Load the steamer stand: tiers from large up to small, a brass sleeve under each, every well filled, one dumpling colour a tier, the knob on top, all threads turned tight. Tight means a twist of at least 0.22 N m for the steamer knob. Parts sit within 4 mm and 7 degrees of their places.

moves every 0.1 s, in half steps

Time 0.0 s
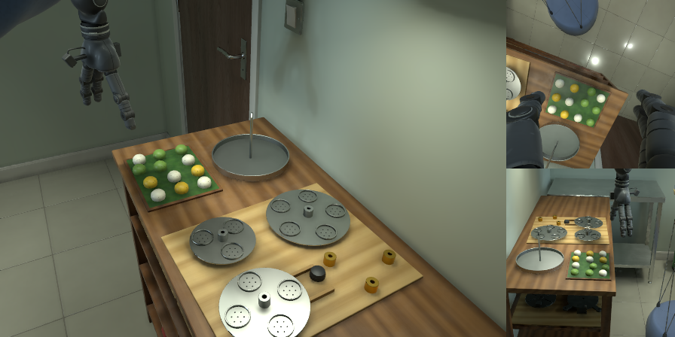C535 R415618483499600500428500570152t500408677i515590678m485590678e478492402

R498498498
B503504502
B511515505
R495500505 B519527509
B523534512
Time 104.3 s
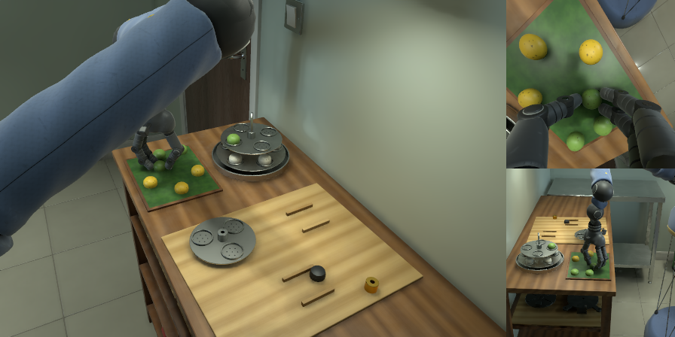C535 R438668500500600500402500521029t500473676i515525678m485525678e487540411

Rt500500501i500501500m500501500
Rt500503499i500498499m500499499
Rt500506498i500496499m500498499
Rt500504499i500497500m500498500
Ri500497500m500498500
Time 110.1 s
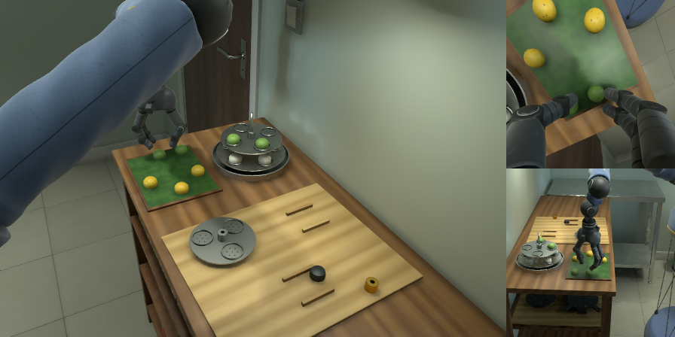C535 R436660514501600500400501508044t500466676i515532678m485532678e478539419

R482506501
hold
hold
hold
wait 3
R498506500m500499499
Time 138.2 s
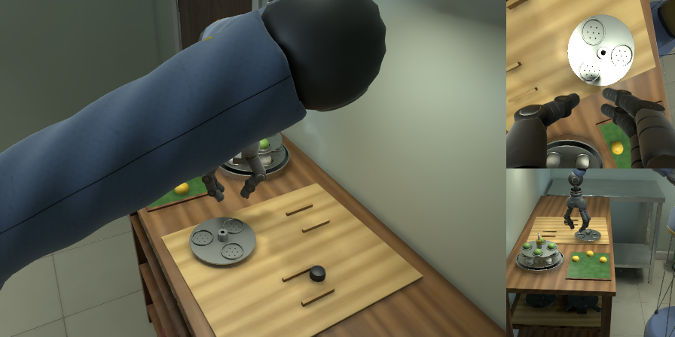C535 R492653446496600500400496495038t500469676i515530678m485529678e517528347

R480520400
R482518410
R486514433498500498500
R489508459
R493502483
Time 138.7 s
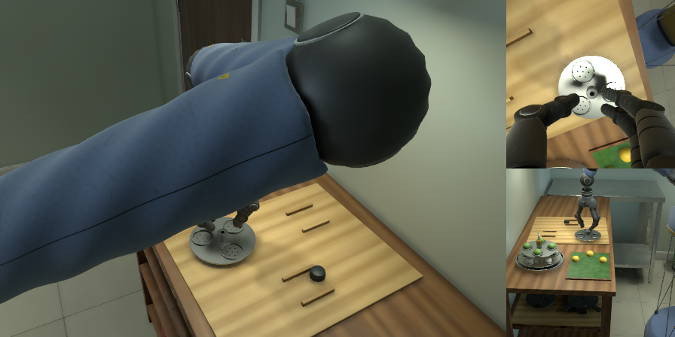C535 R489657427497600500400497495038t500469676i515530678m485529678e521532330

R497500494
hold
hold
hold
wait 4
R496496503
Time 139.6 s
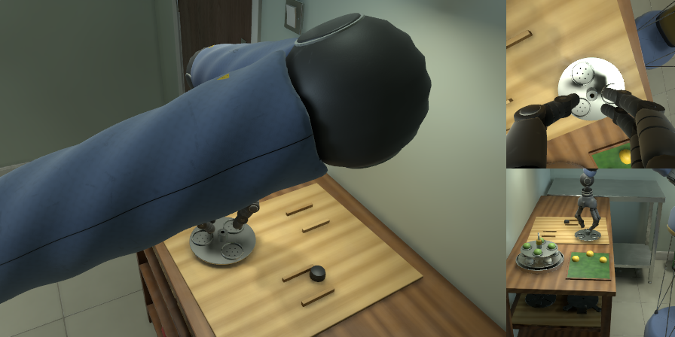C535 R489657427497600500400497495038t500469676i515530678m485529678e521532330

hold
hold
hold
R498506500t500505500i500496500m500496500
R498516500e503510506
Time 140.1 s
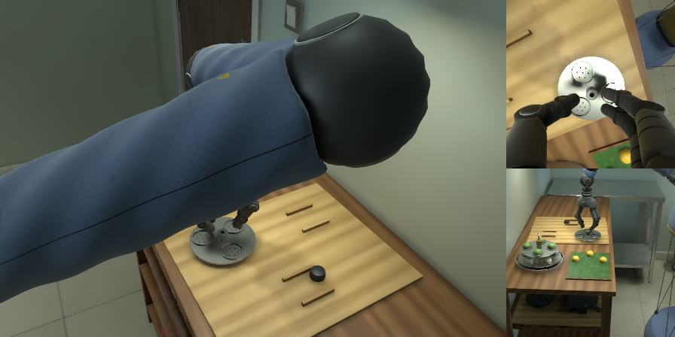C535 R489658427497600500400497495036t500470676i515529678m485529678e521533330

R496522501i500496500e505512505
R496522503t500504500i500496500m500496500e507516505
R496518503t500504500i500496500m500496500e507516505
R498512500t500504500i500496500e506512501
R498506498t500504500i500496500m500496500e504508499
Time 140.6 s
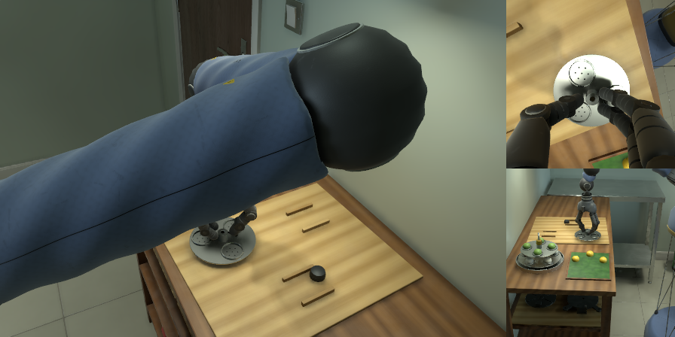C535 R489663428497600500400497495023t500477676i515523678m485523678e522535332

Rt500504500i500496500m500496500
Rt500504500i500496500m500496500
Rt500504500i500496500m500496500
Rt500499500i500501500m500496500
Rt500499500i500501500m500496501
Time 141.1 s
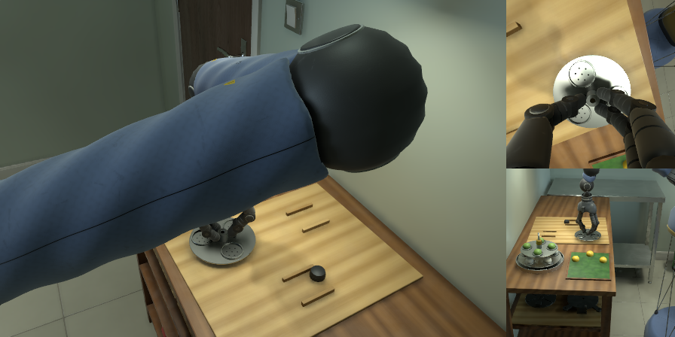C535 R489664427497600500400497495015t500481677i515520678m485518678e522535332

Rm500496501
Rt500505498i500496499m500498499
Rt500512496i500491497m500494497
R496494501t500511496
R496480503t500511496i500491497m500493497
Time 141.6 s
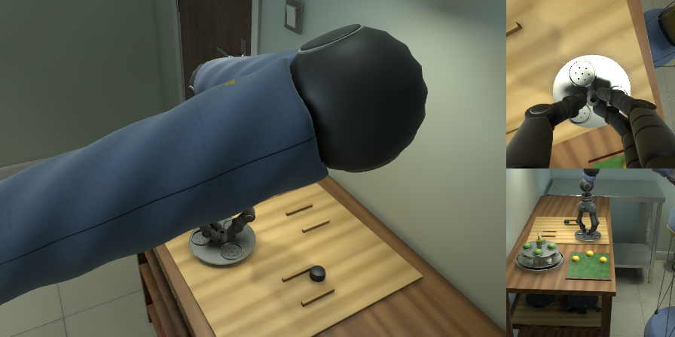C535 R489663428497600500400497495012t500483676i515519678m485515678e522535332

R499462508t500512495i500489496m500492496
R504448532t500513495i500488496m500491496
R507440560t500514494i500487495e482472538
R510440579500500502500t500516493i500486495m500490496e477470555
R512444587t500518492i500484494m500489495e477474563
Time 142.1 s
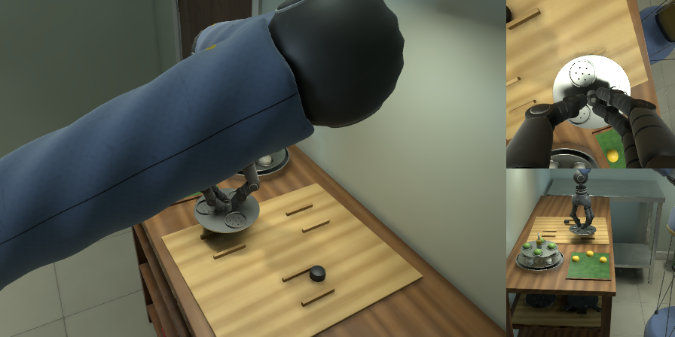C535 R491650442496600500400496495010t500484676i515519678m485514677e518528339

R514448589t500519492i500483494m500488495e475480567
R512448589e474482570
R512446589i500483493e472482572
R512446589e468482573
R512448589500500500500e465486575
